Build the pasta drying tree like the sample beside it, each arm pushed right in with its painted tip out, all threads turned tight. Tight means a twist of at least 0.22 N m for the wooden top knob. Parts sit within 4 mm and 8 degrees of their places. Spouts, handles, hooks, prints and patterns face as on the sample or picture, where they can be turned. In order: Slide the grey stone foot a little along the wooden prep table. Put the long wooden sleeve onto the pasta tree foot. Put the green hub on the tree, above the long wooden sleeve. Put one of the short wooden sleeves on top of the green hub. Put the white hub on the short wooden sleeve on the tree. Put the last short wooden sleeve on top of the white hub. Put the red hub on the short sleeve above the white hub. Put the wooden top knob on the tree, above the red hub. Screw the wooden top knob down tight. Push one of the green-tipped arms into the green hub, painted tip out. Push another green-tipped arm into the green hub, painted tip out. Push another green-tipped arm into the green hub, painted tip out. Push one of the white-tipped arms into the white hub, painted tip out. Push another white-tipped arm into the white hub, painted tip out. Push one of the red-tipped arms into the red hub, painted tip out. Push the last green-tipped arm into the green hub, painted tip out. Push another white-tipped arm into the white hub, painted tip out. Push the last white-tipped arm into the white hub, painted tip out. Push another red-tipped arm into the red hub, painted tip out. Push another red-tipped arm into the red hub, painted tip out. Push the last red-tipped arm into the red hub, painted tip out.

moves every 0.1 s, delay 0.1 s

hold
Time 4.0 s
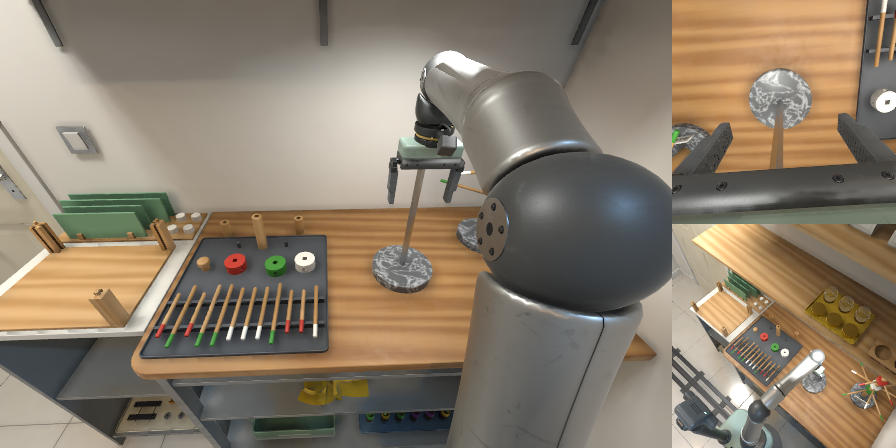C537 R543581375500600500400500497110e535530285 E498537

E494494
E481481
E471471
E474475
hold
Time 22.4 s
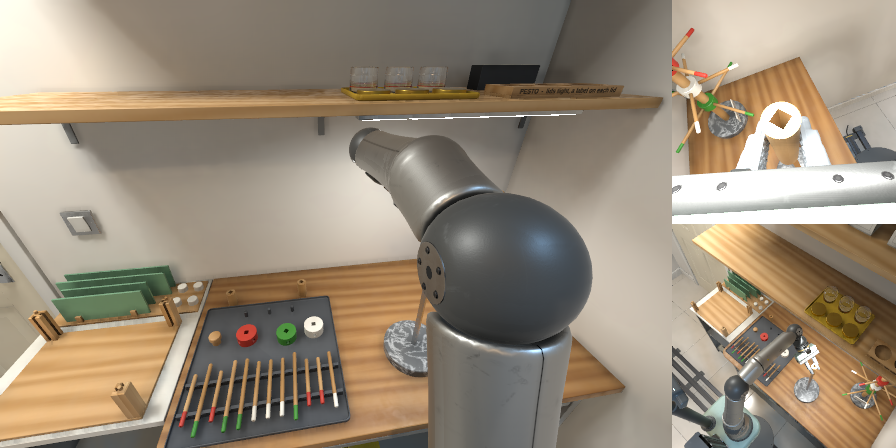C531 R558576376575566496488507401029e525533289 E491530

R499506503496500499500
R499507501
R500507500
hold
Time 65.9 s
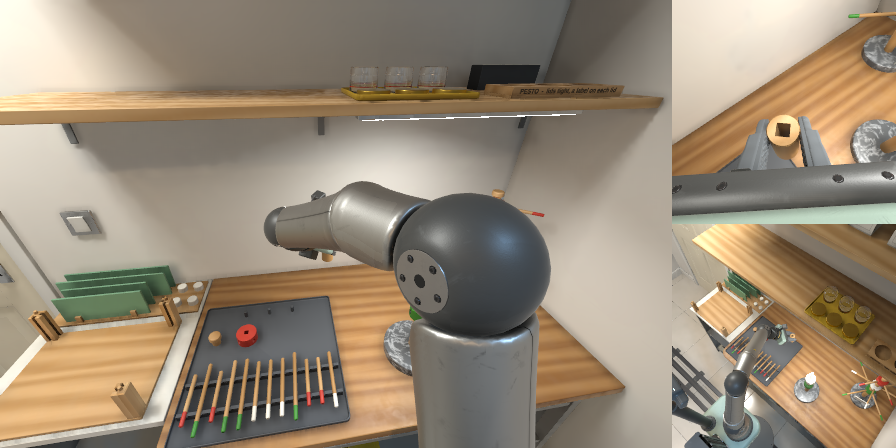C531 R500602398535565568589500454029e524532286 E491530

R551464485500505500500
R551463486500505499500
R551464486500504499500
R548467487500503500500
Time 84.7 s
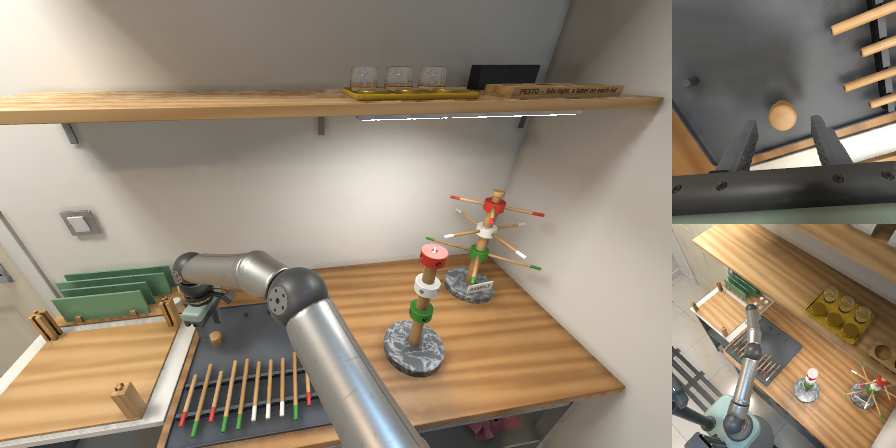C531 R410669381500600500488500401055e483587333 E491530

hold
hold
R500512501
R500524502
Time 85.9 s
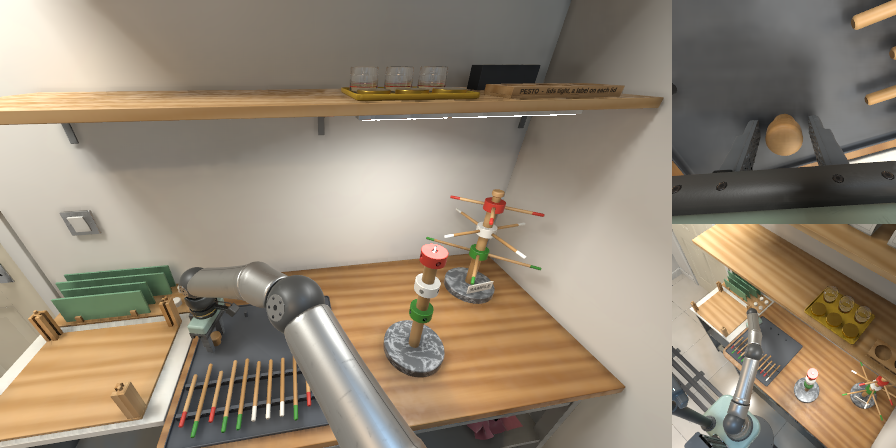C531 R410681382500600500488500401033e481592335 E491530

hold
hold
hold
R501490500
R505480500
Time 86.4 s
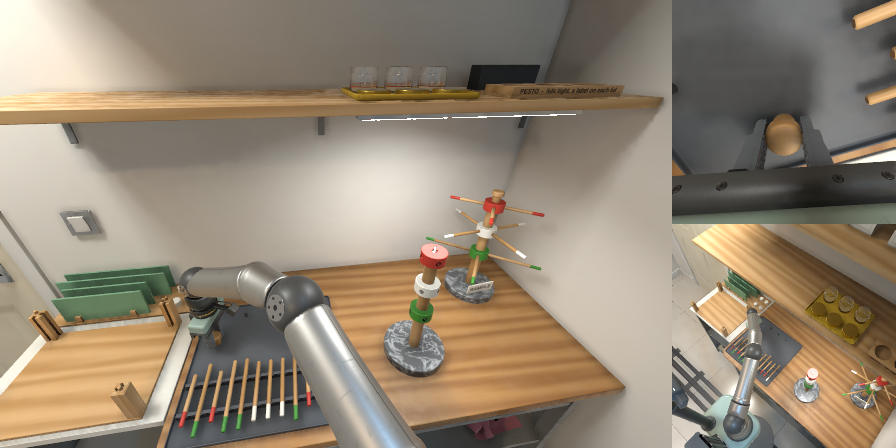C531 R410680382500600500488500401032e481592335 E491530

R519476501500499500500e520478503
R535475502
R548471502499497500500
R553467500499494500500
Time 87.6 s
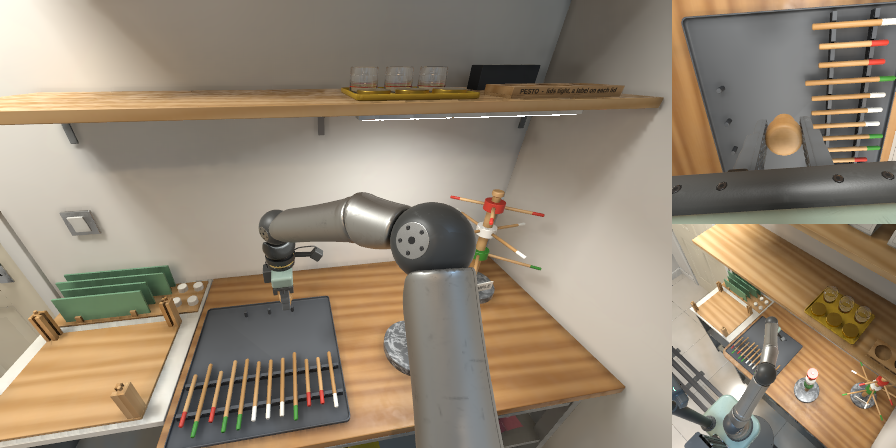C531 R469637380500600501520501402032e528550321 E491530

R548456491499489500500
R547455490500489500500
R546455488500489500500
R545454488499489500500
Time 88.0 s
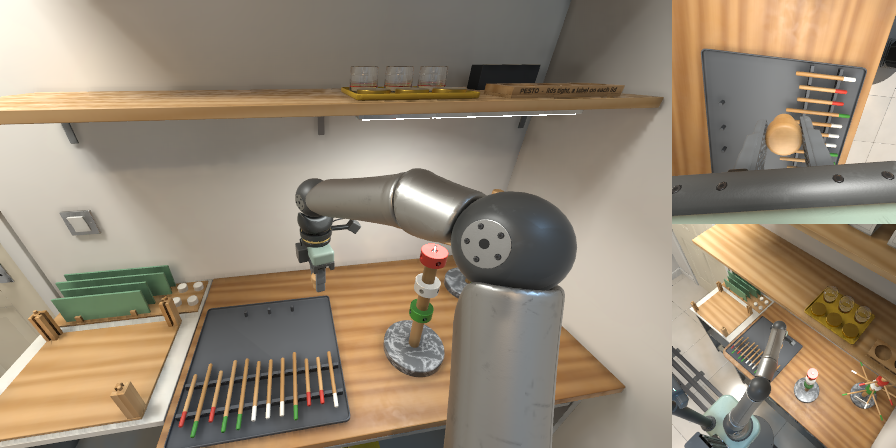C531 R490617376499600501536501407032e540540305 E491530

R545455489499489499500
R547456489500489499500
R550459492500488500500
R554465496499489500500
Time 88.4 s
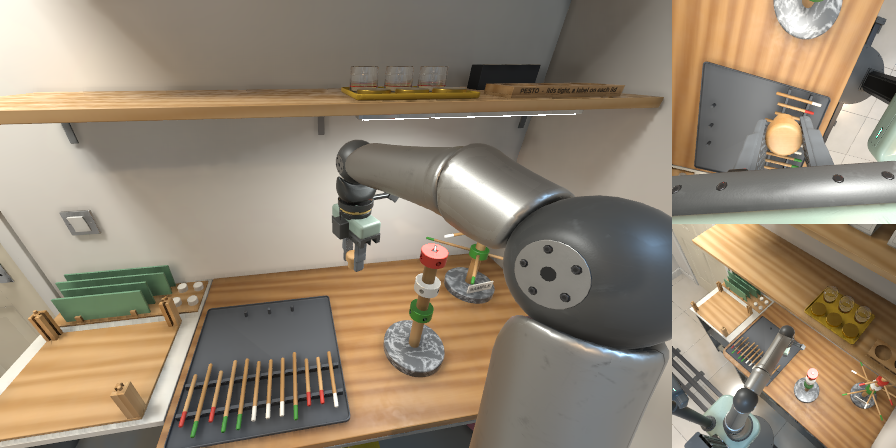C530 R514595370500600501554501416032e542532284 E491530

R558475502499490500500
R561483507500491500500e516501499
R561491512500493500500e524505507
R558499515500496500500e526508513
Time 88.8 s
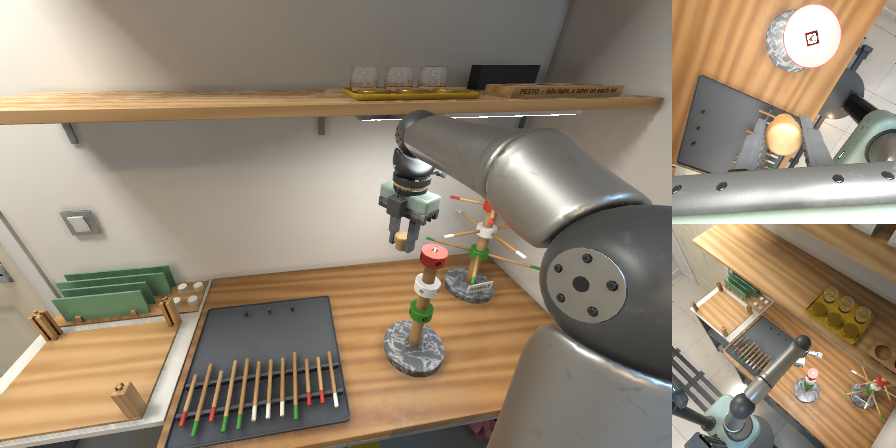C531 R537587372499600500564501423032e545532281 E491530

R545504514500498499500
R530505510
R515503505
hold
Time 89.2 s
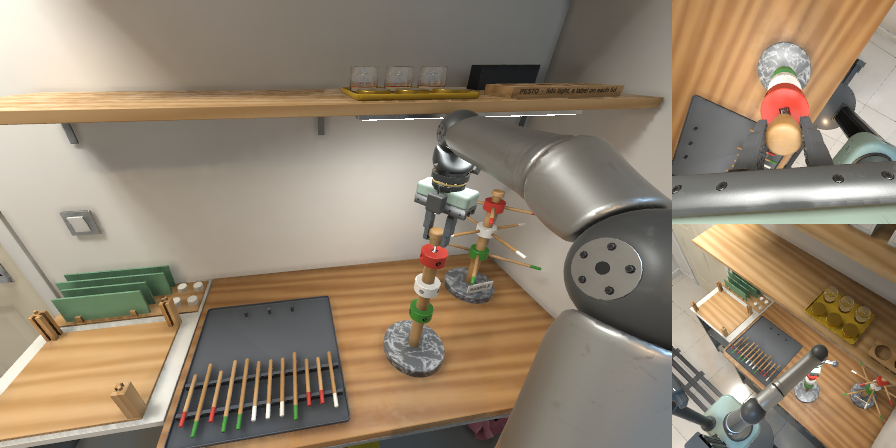C531 R555588377500600500566500425032e554535286 E491530

hold
hold
R499501500500494500500
R499502500500487500500
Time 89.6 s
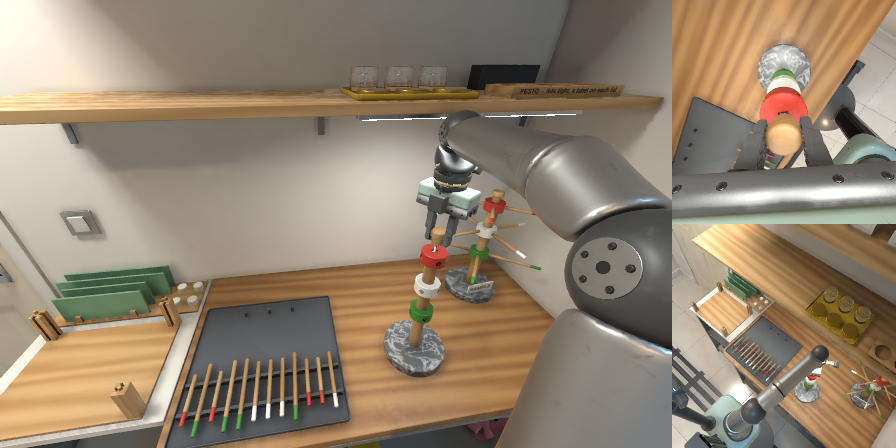C531 R555588377500600500569500428032e555535287 E491530

R500502500500484500500
R500502500500485500500
R500505500500490501500
R500507500
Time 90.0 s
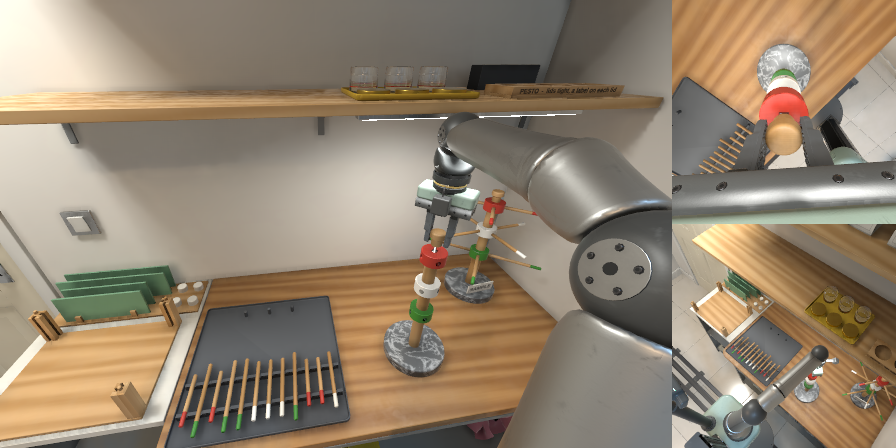C531 R555589377500600500583500444032e556535287 E491530

R500509500500499500500
R500508500
R500505500
hold
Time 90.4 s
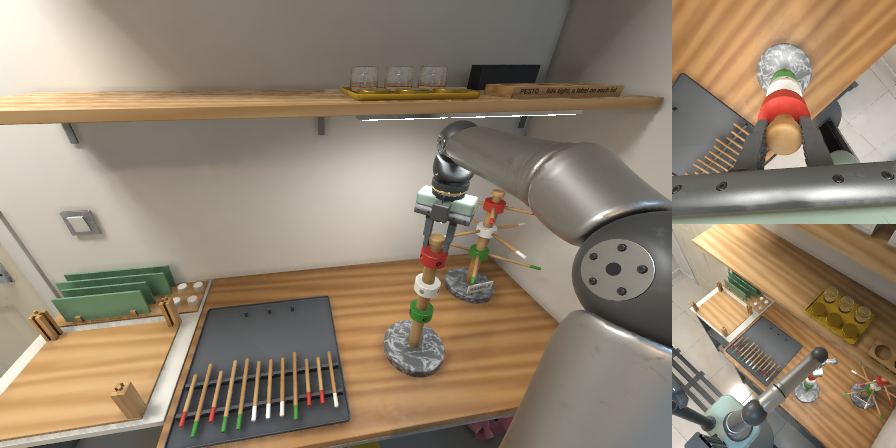C531 R555592377500600500583500444032e556535287 E491530

hold
R500501500500523500500
R500501500500546500500
R500501500500554500500
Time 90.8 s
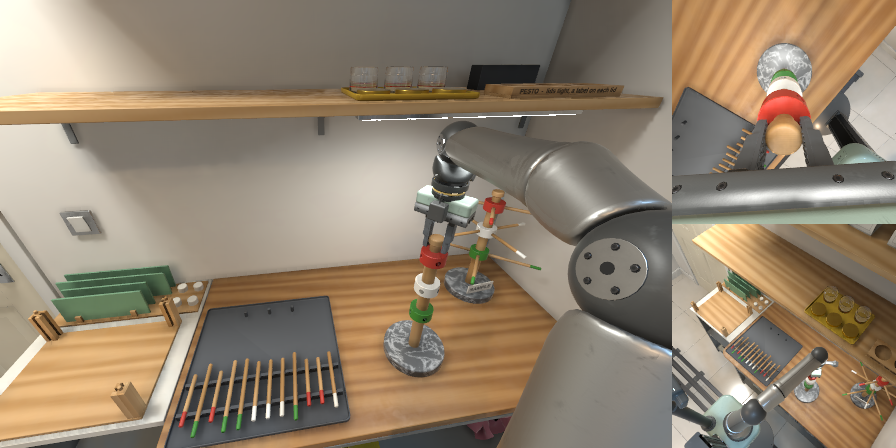C531 R555592377500600500560500420032e554535287 E491530

R500501500500554500500
R500501500500554500500
R500501500500554500500e496499501
R500501500500553500500
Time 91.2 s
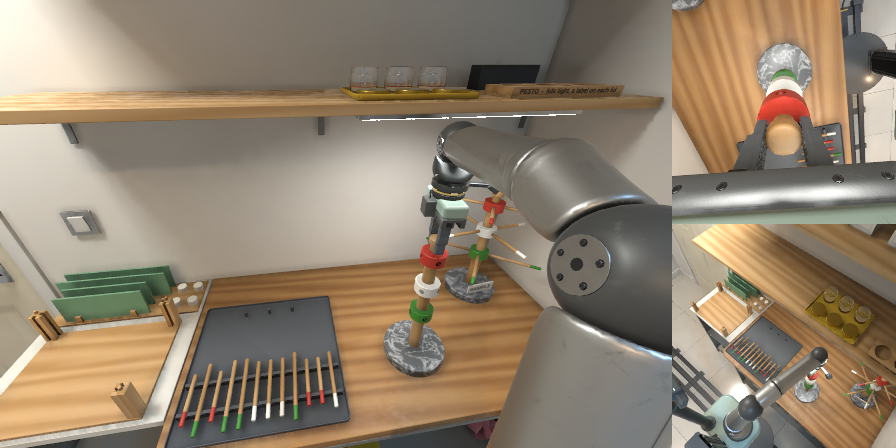C531 R555592377500600500491500400032e551534287 E491530

R500501500500553501500
R500501500500554501500
R500501500499554500500
R500501500499553500500
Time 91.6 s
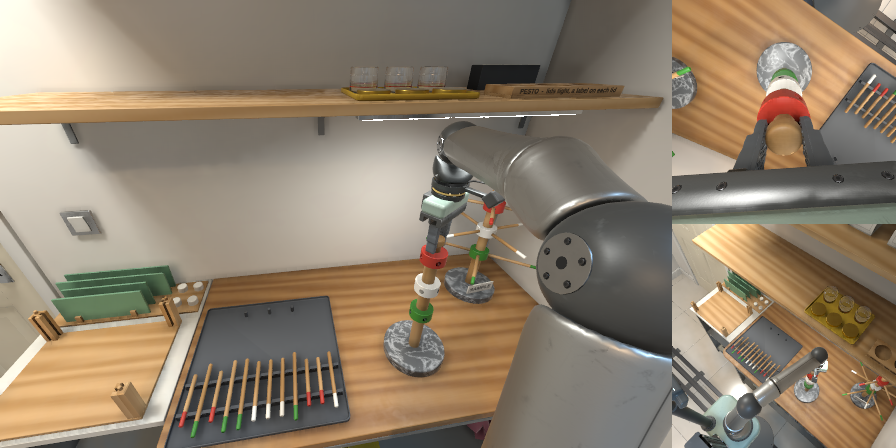C531 R555593377500600501415500448032e548533287 E491530

R500501500500553501500
R500501500500554501500
R500501500499554501500
R500501500500553501500
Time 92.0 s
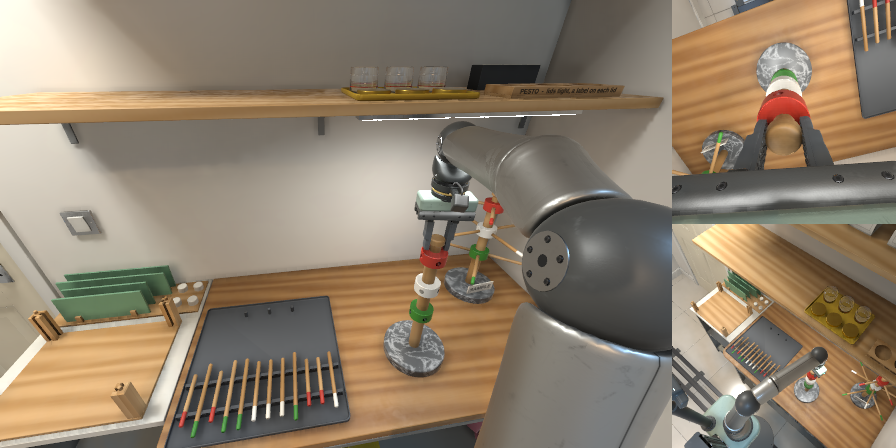C531 R555593377500600500401500517032e546533287 E491530

R500501500500553501500
R500501500500554501500
R500501500500554501500e500500499
R500501500500554500500
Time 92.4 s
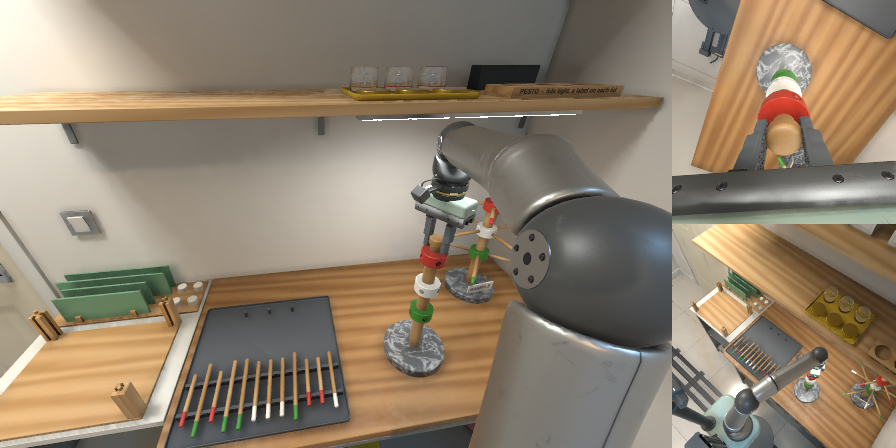C531 R555593377500600500446500584032e544533287 E491530

R500501500500553500500
R500501500500553500500
R500501500500554500500
R500501500500554500500
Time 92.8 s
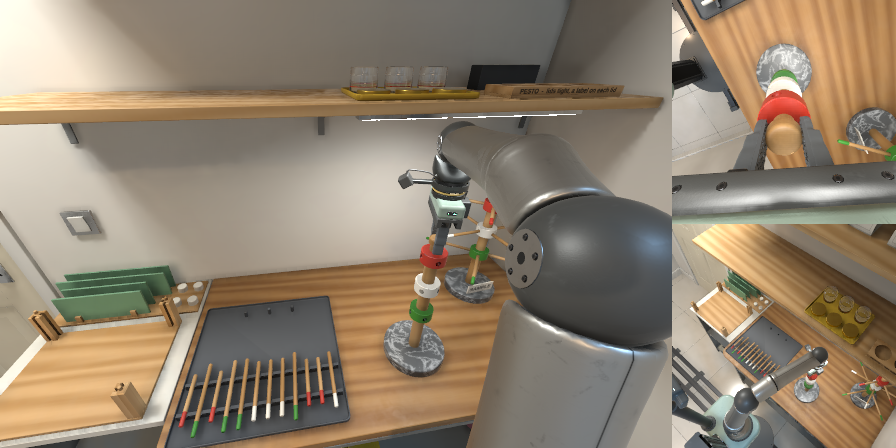C531 R555593377500600500524500597032e543533288 E491530

R500500500500550500500
R500500500500530500500
R500500500500510500500
hold
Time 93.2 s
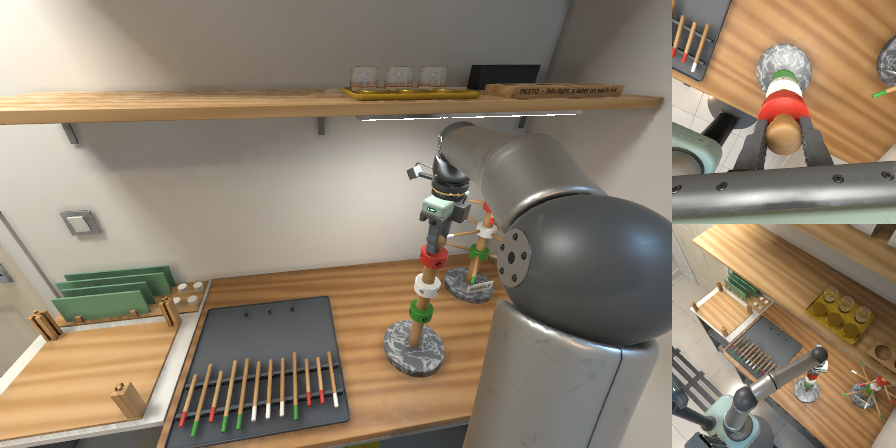C531 R555593377500600500574500568032e541533288 E491530

hold
R500500500500500500512
hold
hold
hold
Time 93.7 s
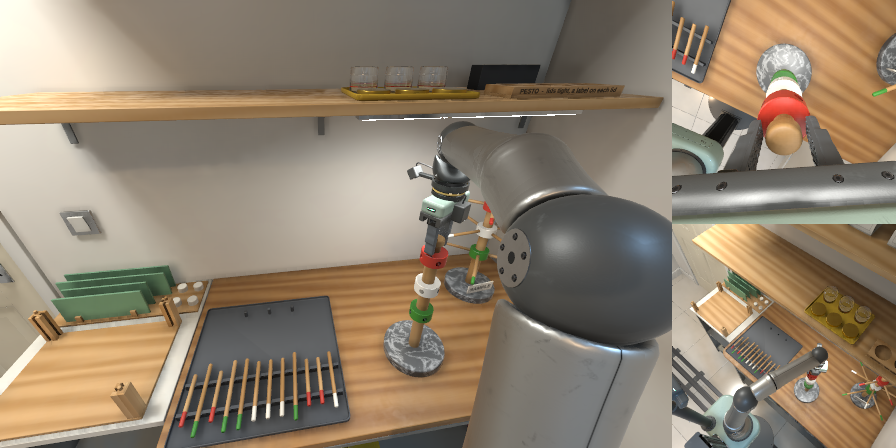C531 R555593377500600500574500567044e541533288 E491530

R500500500500496500500
R500500500500477500500
R500500500500457500500
R500500500500448500500
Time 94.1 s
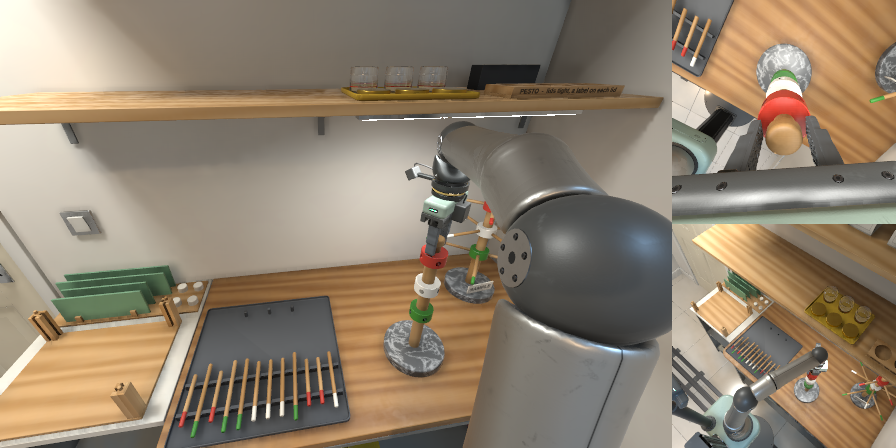C531 R555593377500600500563500578044e541533288 E491530

R500500500500447500500e506500499
R500500500500447500500
R501501500500446500500
R499501500500446500500
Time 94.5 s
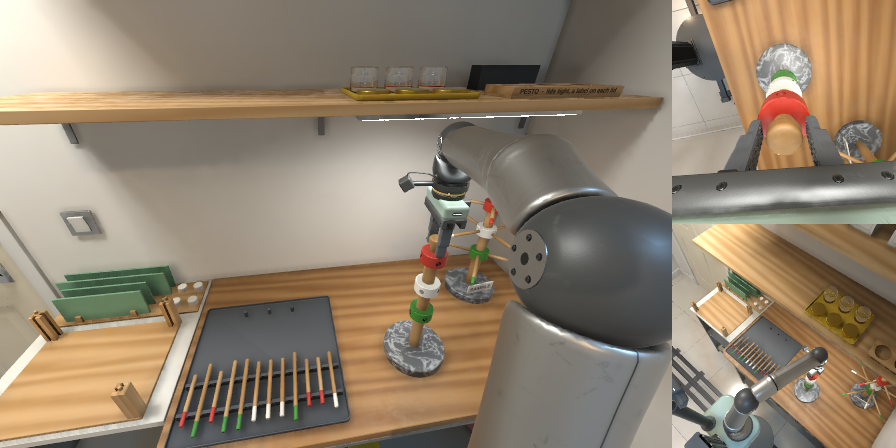C531 R555593377500600500477500597044e543533287 E491530

R499500500500447500500
R500500500500447500500
R500500500500446500500
R500500500500446500500e507501499
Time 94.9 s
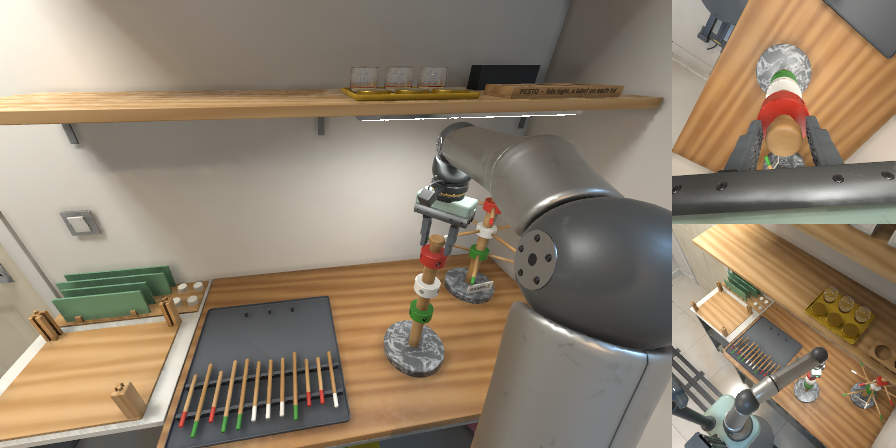C531 R555593377500600500418500558044e544533287 E491530

R500500500500447500500
R501500500500447500500
R500500500500447500500
R500500500500447500500
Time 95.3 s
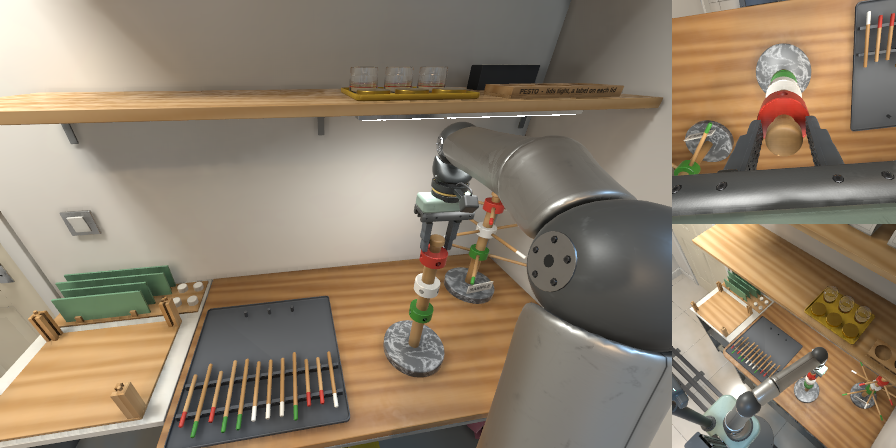C531 R555593377500600500402500479044e547533287 E491530

R500500500500446500500
R500500500501446500500
R500500500501447500500e509502499
R500500500500447500500
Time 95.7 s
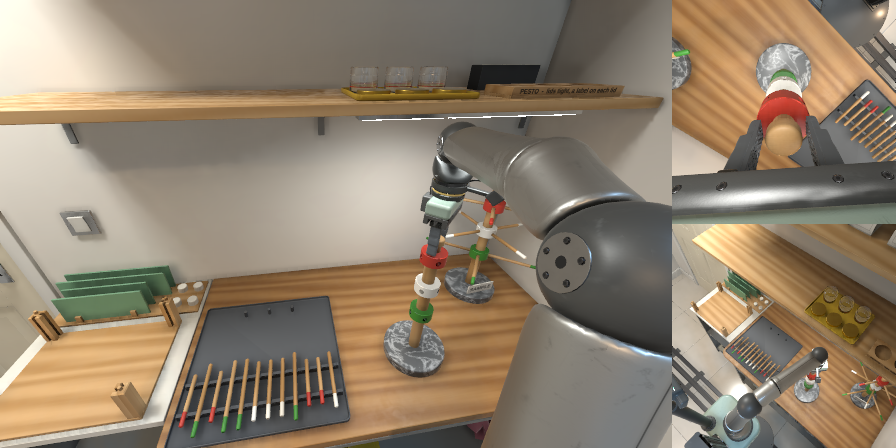C531 R555593377500600500459500409044e550534286 E491530

R501500500500447500500
R500500500500447500500
R500500500500446500500
R500500500500446500500
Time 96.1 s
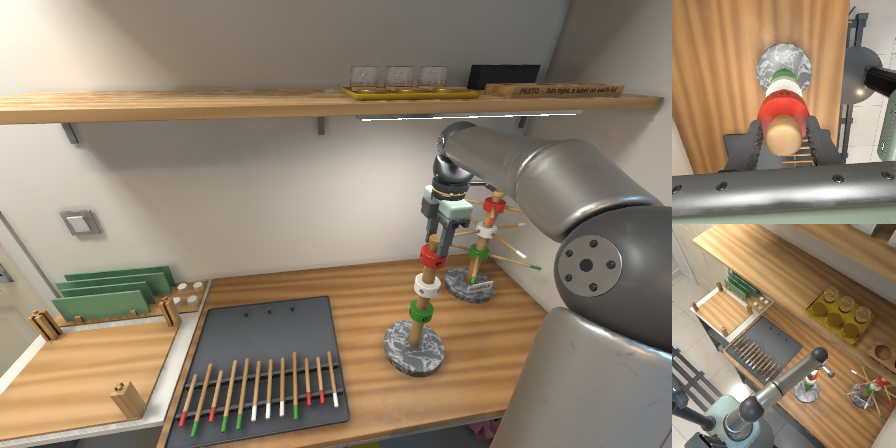C531 R555593377500600500529500404044e553534287 E491530

R500500500501451500500
R499500500501470500500
R500500500500490500500e505501500
hold
